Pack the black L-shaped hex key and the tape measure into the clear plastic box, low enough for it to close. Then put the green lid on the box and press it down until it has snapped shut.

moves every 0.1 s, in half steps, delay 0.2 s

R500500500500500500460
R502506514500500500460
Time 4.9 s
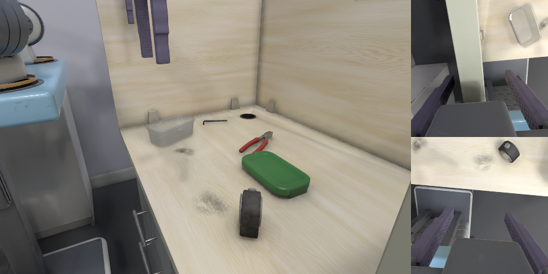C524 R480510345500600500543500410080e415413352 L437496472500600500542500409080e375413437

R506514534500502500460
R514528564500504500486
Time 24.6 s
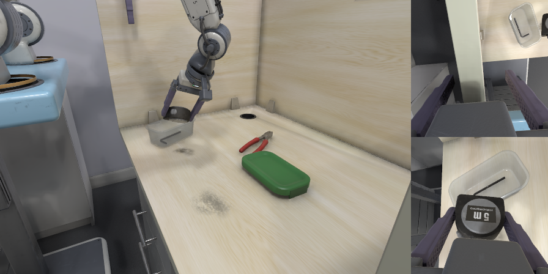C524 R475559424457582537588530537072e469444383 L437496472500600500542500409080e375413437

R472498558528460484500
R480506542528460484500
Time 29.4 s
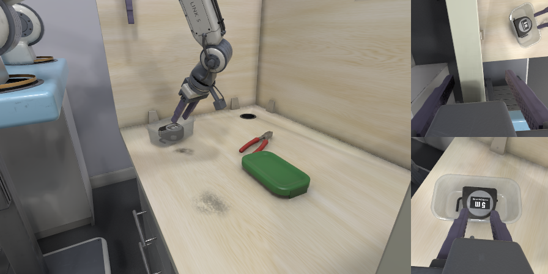C524 R482564427457580542571501570034e474450382 L437496472500600500542500409080e375413437

R627496411480512486500
R627498411480512486500
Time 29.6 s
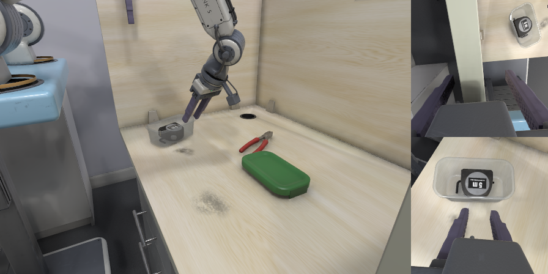C524 R494562418462585538574503568034e476450378 L437496472500600500542500409080e375413437

R627498409480512486500
R627498411480512486500
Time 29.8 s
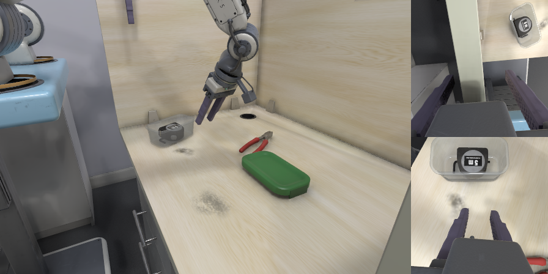C524 R502562413466587535575503566034e479452374 L437496472500600500542500409080e375413437

R627496411480514484500
R625496411480514484500
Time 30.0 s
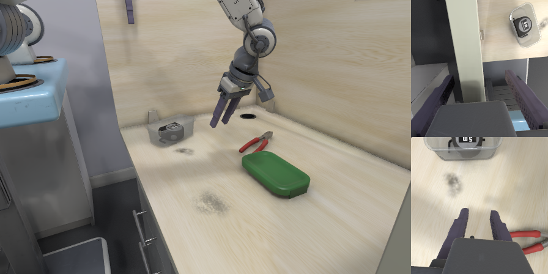C524 R515562404471591531578504562034e481454371 L437496472500600500542500409080e375413437

R625498411478514484500
R623504411476514484500
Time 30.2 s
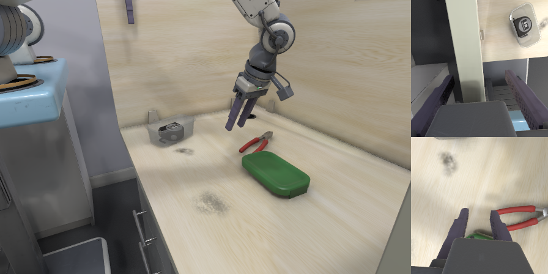C524 R523562399475593528580504560034e483457368 L437496472500600500542500409080e375413437

R617514415472516482500
R592534433470518478500
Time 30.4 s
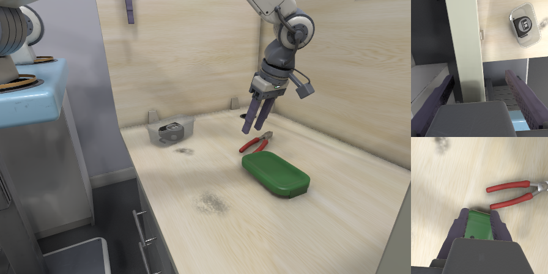C524 R533561392480595523582504556034e486461365 L437496472500600500542500409080e375413437

R564552452468520476500
R536556472470518478500
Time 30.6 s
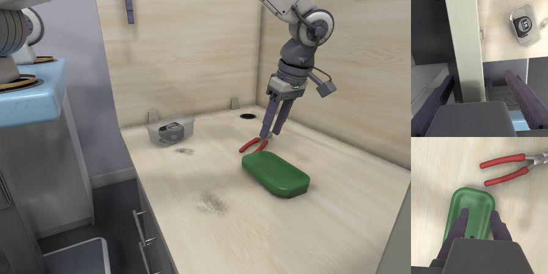C524 R542563385486598517585504553034e488466364 L437496472500600500542500409080e375413437

R518548486476514482500
R508532494484510488500
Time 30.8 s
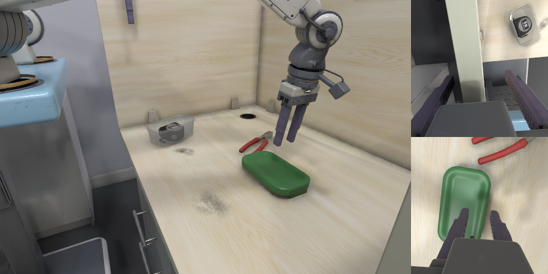C524 R547567381493599509588502547034e489468366 L437496472500600500542500409080e375413437

hold
hold
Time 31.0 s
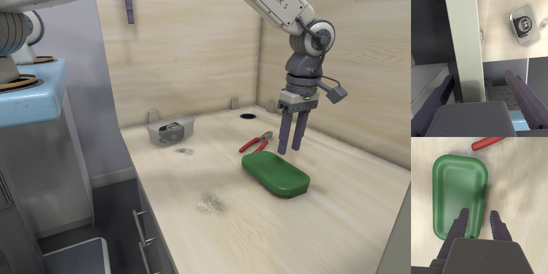C524 R548571380498600502590501544034e489468367 L437496472500600500542500409080e375413437

hold
hold
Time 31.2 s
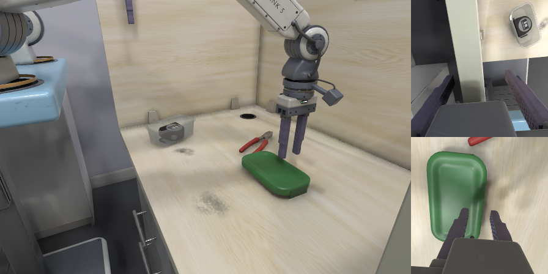C524 R549572380499600500591500542034e488469368 L437496472500600500542500409080e375413437

hold
hold
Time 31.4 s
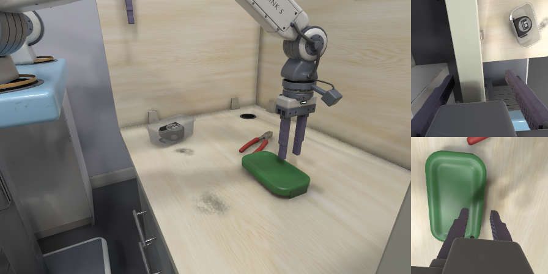C524 R549572380500600500591500542034e488469368 L437496472500600500542500409080e375413437

hold
hold
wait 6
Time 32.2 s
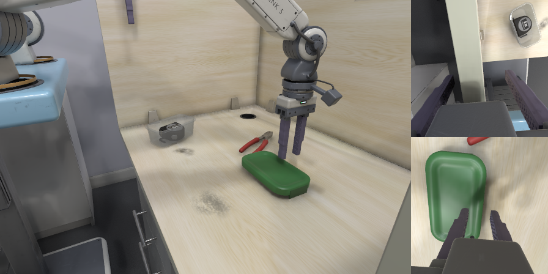C524 R549572380500600500591500542034e488468368 L437496472500600500542500409080e375413437

R500514502
R500530502
R500536502
R500534500
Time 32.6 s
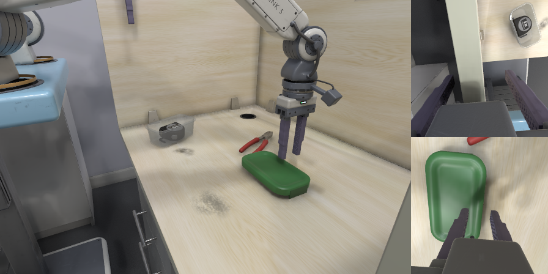C524 R549574380500600500591500542034e489470368 L437496472500600500542500409080e375413437

R500522500
hold
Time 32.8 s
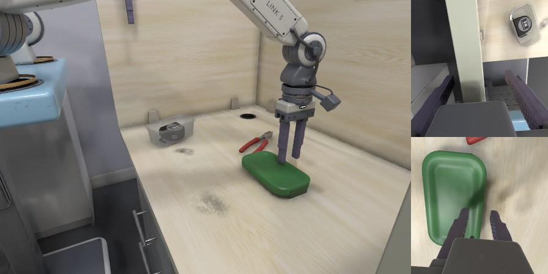C524 R548576381499600500591501542034e489472368 L437496472500600500542500409080e375413437

hold
R500500500500500500467
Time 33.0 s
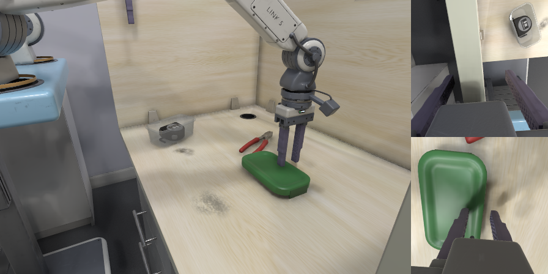C524 R549578381500600500591500542034e490473368 L437496472500600500542500409080e375413437

hold
hold
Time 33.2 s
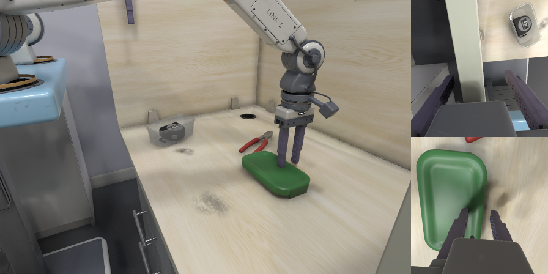C524 R548578381500600500591500542028e490473368 L437496472500600500542500409080e375413437

hold
R500498500500502500500
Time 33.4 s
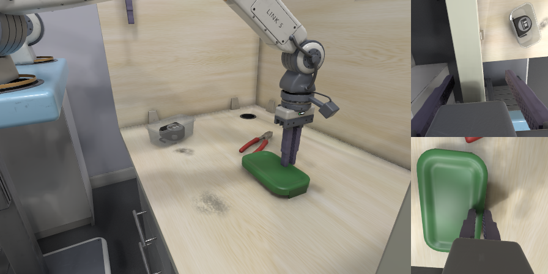C524 R549578381500600500591500542011e490473368 L437496472500600500542500409080e375413437

R500482500500508500500
R498462502500518500500
R486440510500530500500
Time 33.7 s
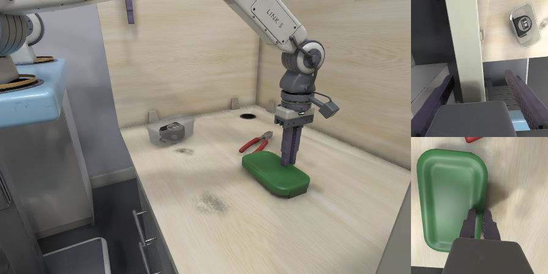C524 R549578381500600500591500542011e490472368 L437496472500600500542500409080e375413437

R470426520500540500500
R442428540500544500500
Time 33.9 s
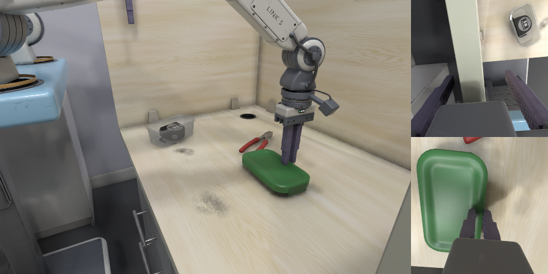C524 R548575381500600500593500537011e489469368 L437496472500600500542500409080e375413437

R416440558500546500500
R394454573500544502500
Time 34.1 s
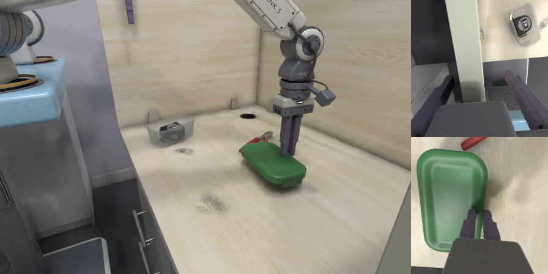C524 R545568383500600500597500523011e486462369 L437496472500600500542500409080e375413437

R384462579500540502500
R380468581500538502500
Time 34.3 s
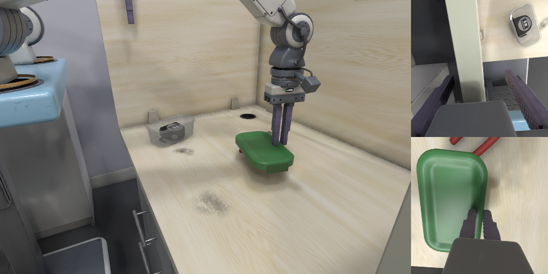C524 R539564387500600500599500514011e481455372 L437496472500600500542500409080e375413437

R378470581500538502500
R378472583500538502500
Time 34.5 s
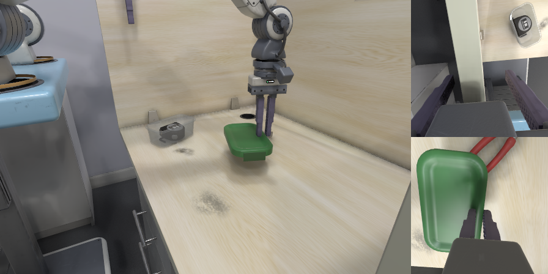C524 R530561394500600500600500502011e476448376 L437496472500600500542500409080e375413437

R378472581500538500500
R384474577500540500500
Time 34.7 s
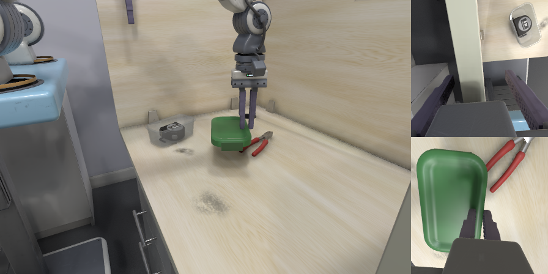C524 R517559402500600500599500489011e470443380 L437496472500600500542500409080e375413437

R394476569500544500500
R422484554502548502500
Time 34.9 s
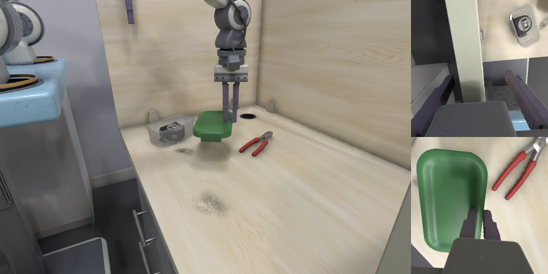C524 R510557407500600500598500481011e464439383 L437496472500600500542500409080e375413437

R450490534502548502500
R474498518502542502500
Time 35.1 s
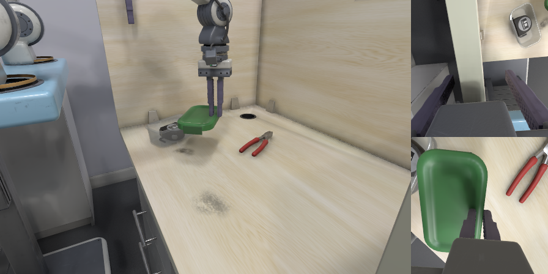C524 R501555412500600499595499470011e459436385 L437496472500600500542500409080e375413437

R490500508500534500500
R496500502500522500500
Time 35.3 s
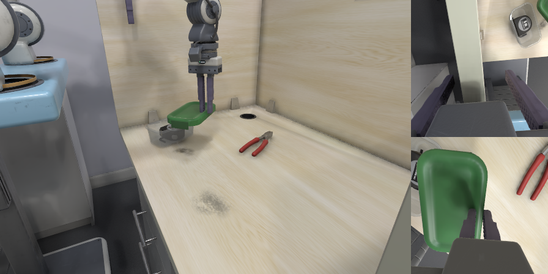C524 R498554415500600500590500457011e458436386 L437496472500600500542500409080e375413437

R500500500
hold
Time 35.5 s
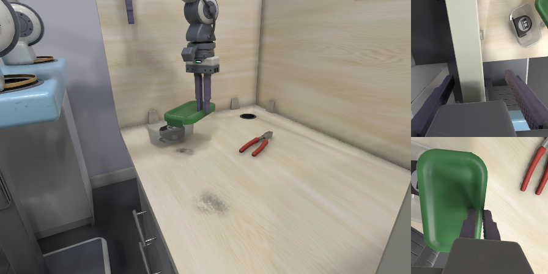C524 R497554415500600500586500449011e458436386 L437496472500600500542500409080e375413437

hold
hold
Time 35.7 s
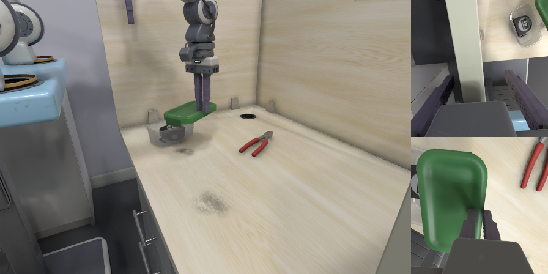C524 R497555415500600500584500446011e458436386 L437496472500600500542500409080e375413437

R480504514500506502500
R458510530500512506500
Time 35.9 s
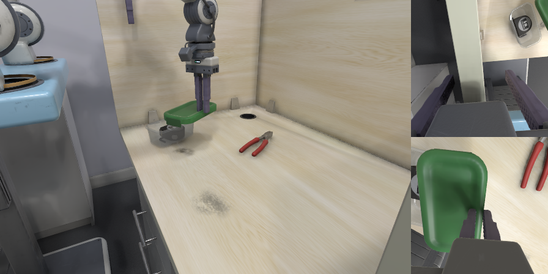C524 R497555415500600500584500446011e458436386 L437496472500600500542500409080e375413437

R430520550500520510500
R414526561500524512500
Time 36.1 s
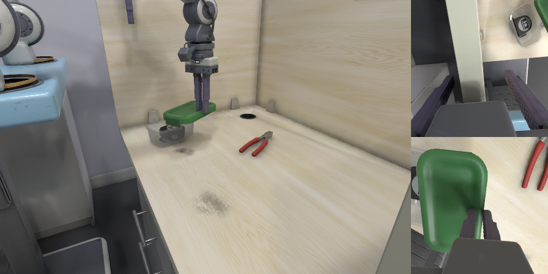C524 R494555417499600500583501444011e457436387 L437496472500600500542500409080e375413437

R418532558500524512500
R436534544500518510500
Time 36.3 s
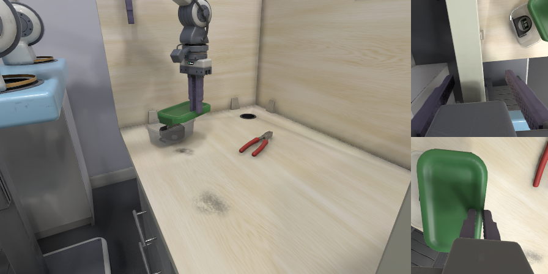C524 R488557422496600500579503439011e456437391 L437496472500600500542500409080e375413437

R462532526502512506500
R482528514
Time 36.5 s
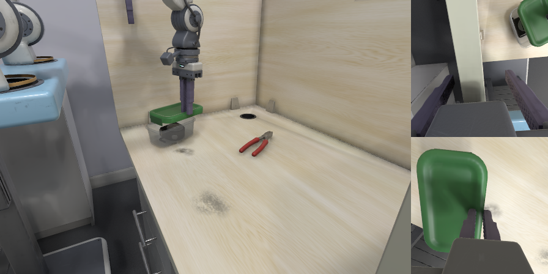C524 R481561426492600500574506433011e454438394 L437496472500600500542500409080e375413437

R492522504
R496516500
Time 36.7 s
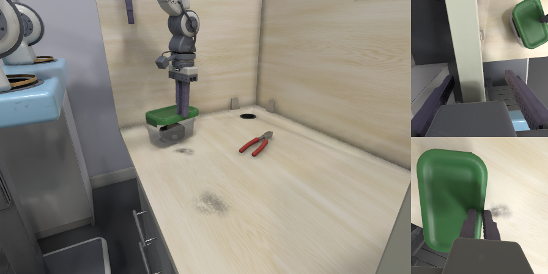C524 R480562427492600501573507432011e455440396 L437496472500600500542500409080e375413437

R494508496
R492504492
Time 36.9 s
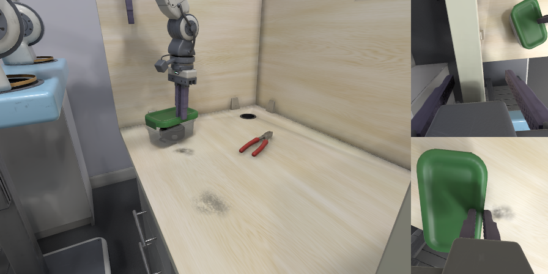C524 R479564427492600501573507432011e455440396 L437496472500600500542500409080e375413437

R492502492
R496502494
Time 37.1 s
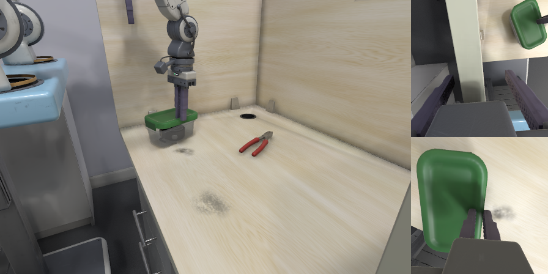C524 R479564427492600501573507432011e455440396 L437496472500600500542500409080e375413437

R498506496502500498500
R500510496504500496500
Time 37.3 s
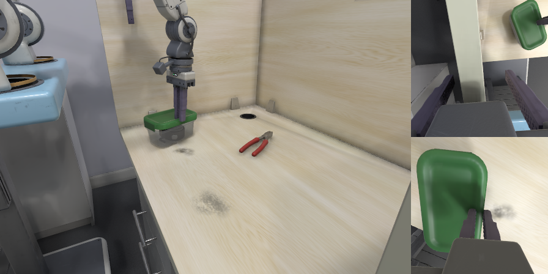C524 R478564426492600502573507432011e455440396 L437496472500600500542500409080e375413437

R500512498504500494500
R498512500504500496500
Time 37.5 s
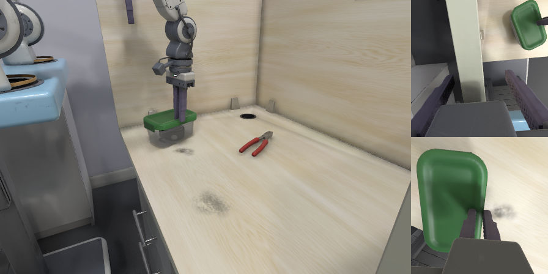C524 R478565426493600503573507432011e455440396 L437496472500600500542500409080e375413437

R494508504
R492506508
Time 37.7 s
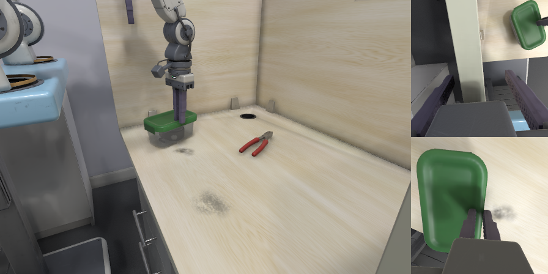C524 R478566426494600504573507432011e455440396 L437496472500600500542500409080e375413437

R492502508
R494502506
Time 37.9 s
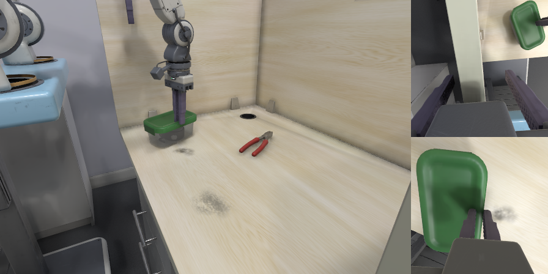C524 R478567427495600504573507432011e455440396 L437496472500600500542500409080e375413437

R496502504496498496500
R498504502494500494500
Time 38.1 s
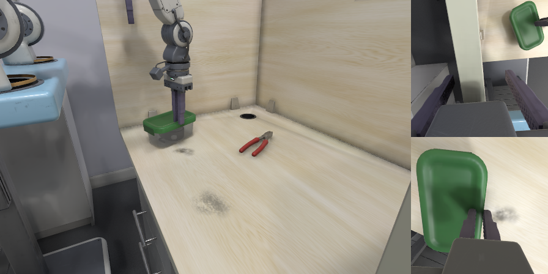C524 R477567427495600504573507432011e454440397 L437496472500600500542500409080e375413437

R498506502494500492500
R500506500494500494500
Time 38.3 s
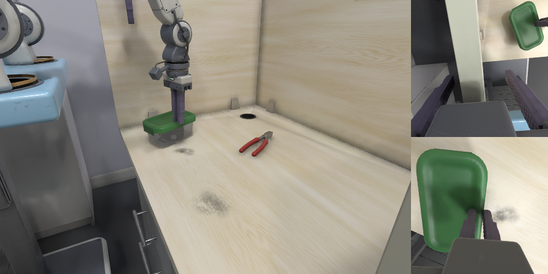C524 R477567427497600503573504432011e454440398 L437496472500600500542500409080e375413437

hold
hold
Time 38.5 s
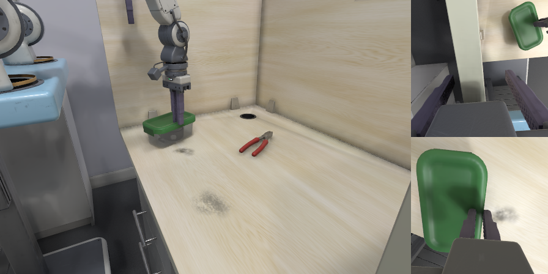C524 R477568427498600501573502432011e453441399 L437496472500600500542500409080e375413437

R500500500
hold
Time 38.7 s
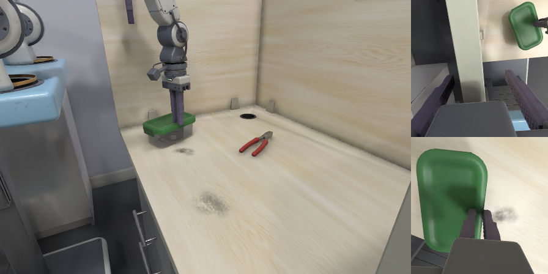C524 R477568427499600500573501432011e453441399 L437496472500600500542500409080e375413437

hold
hold
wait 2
